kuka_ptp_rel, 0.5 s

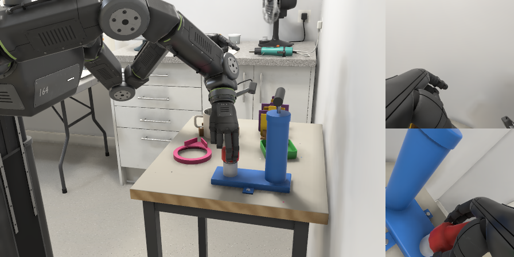R joints 109 -17 -142 65 -66 81 -37, 543 4 921, 0 0 -100, 24 -97 0, 39, tips 12 11 104, 20 63 105, 6 62 105, -8 34 55, -18 33 50. L joints -2 43 19 139 47 -56 75, 480 264 1105, 55 -71 -43, -83 -51 -22, 61, tips 13 11 103, 13 -89 104, 5 -36 63, -8 -34 56, -18 -33 51. Torso joints 721. Base. Camera 656 -795 1292, -23 91 -36, 97 23 -3

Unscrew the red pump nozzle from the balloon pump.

R: PTP_REL {A1 0.32, A2 -0.11, A3 -0.13, A4 0.32, A5 -0.11, A6 -0.43, A7 -0.52}
R: GRIP(28.6)
R: SET_thumb({thumb_x 0.5, thumb_y 8.9, thumb_z -1.0})
R: SET_index({index_x 0.1, index_y -4.5, index_z -0.2})
R: SET_middle({middle_x -1.0, middle_y -5.0, middle_z -0.9})
L: PTP_REL {A1 -0.23, A2 0.01, A3 0.28, A4 -0.12, A5 0.29, A6 0.19, A7 -0.21}
L: GRIP(60.7)
